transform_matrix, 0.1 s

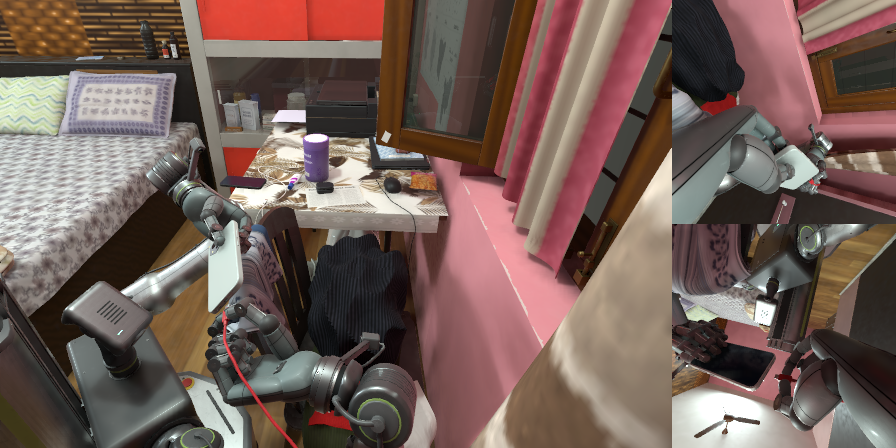R 187 -362 1026, -19 78 60, -54 42 -73, 0, tips 21 47 127, 23 70 129, 7 53 75, -12 51 67, -26 49 61. L 271 -223 1023, -43 -90 6, -71 37 60, 5, tips 16 -41 148, 26 -64 149, 5 -62 150, -15 -60 145, -32 -61 130. Camera 72 -736 1400, 55 63 -55, 75 -66 0
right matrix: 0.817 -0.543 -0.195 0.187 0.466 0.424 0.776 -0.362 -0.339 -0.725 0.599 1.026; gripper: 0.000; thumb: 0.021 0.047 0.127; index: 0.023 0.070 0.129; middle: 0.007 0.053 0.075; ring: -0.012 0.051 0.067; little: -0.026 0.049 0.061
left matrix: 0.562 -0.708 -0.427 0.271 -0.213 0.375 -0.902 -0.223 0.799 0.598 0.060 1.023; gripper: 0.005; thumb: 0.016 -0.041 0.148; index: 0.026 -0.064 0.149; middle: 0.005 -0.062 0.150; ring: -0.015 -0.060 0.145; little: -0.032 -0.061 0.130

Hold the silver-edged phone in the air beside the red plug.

right matrix: 0.830 -0.516 -0.210 0.190 0.469 0.444 0.764 -0.352 -0.301 -0.733 0.610 1.021; thumb: 0.024 0.064 0.116; index: 0.025 0.051 0.118; ring: -0.012 0.051 0.066; little: -0.025 0.049 0.062
left matrix: 0.564 -0.707 -0.426 0.272 -0.210 0.376 -0.902 -0.223 0.799 0.598 0.063 1.023; gripper: 0.000; thumb: 0.022 -0.076 0.133; index: 0.024 -0.046 0.141; middle: 0.005 -0.052 0.145; ring: -0.014 -0.056 0.143; little: -0.033 -0.062 0.130
